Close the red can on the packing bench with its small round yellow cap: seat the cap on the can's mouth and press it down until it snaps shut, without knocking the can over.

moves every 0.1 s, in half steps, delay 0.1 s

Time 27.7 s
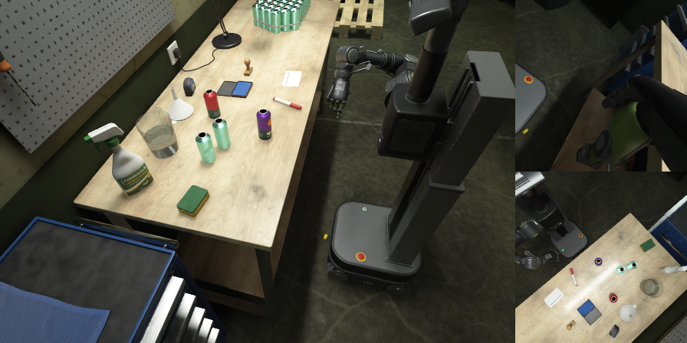C549 R567699500503600508464509407045t516508614i517589612m506550571r488547564l474544558e640680539

R499544497e500548500
R498546499e501546498
R498540499e500544500
R498540499e500542500
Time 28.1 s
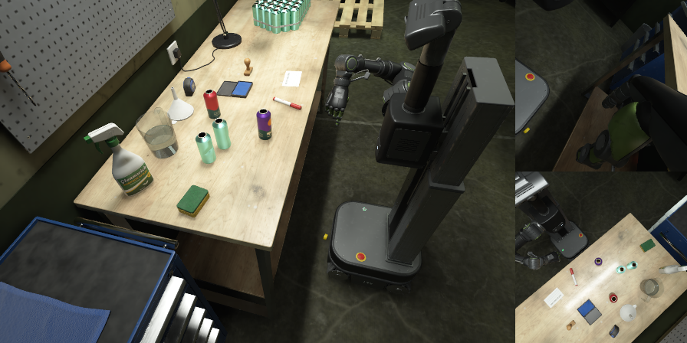C549 R567709500503600508464509407045t516508614i517589612m506550571r488547564l474544558e640689539

R499540497e503542499
R501538498e503538499
R501538498e502542501
R498544499e500546500
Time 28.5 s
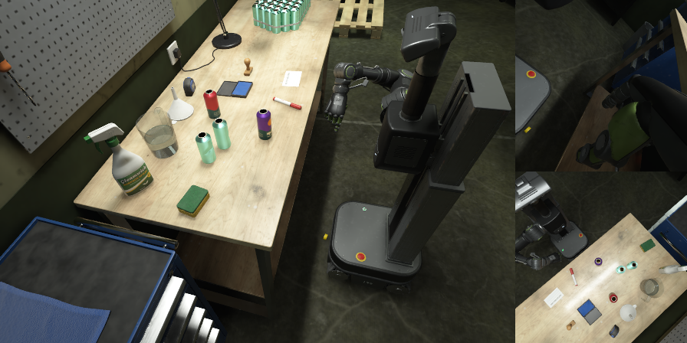C549 R567717500503600508464509407045t516508614i517589612m506550571r488547564l474544558e640697539

R498542499e500544500
R498540499e500542500
R501540498e503542499
R499542497e503542499
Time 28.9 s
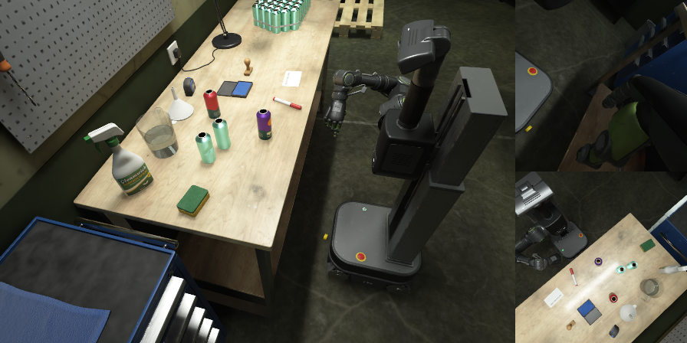C549 R567725500503600508464509407045t516508614i517589612m506550571r488547564l474544558e640705539

R498540499e500542500
R498540499e500542500
R500538500e501540498
R501534498e502536501
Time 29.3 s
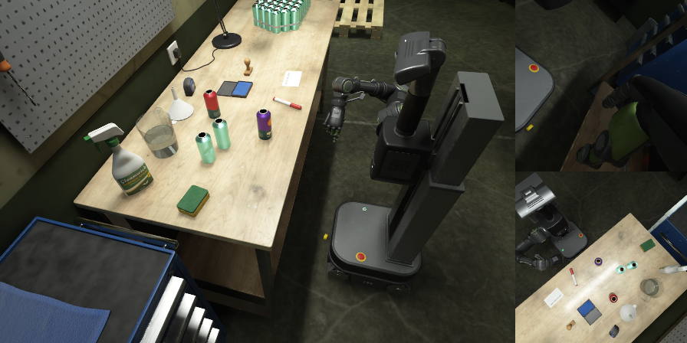C549 R567733500503600508464509407045t516508614i517589612m506550571r488547564l474544558e640714539

R499540497e502542501
R498546499e500546500
R498546499e501548498
R500536500e500540500
